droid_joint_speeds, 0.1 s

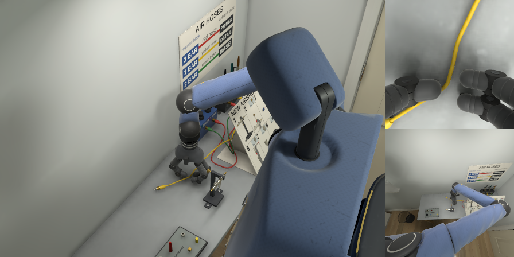R joints 34 70 -61 111 -71 -23 -68, 525 -486 13, 0 3 -100, -99 -16 0, 18, tips 0 -21 158, 15 20 160, -15 20 160. Torso joints 870. Base. Camera -10 582 1391, 32 -66 -68, -90 -43 -1

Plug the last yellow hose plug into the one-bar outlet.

[0.06, -0.13, 0.05, 0.06, -0.17, -0.06, 0.77, 0.88, 0.000, 0.000, 0.000, 0.000, 0.000, 0.000, 0.000, 0.000, 0.000, 0.000, 0.000, 0.000, 0.00]
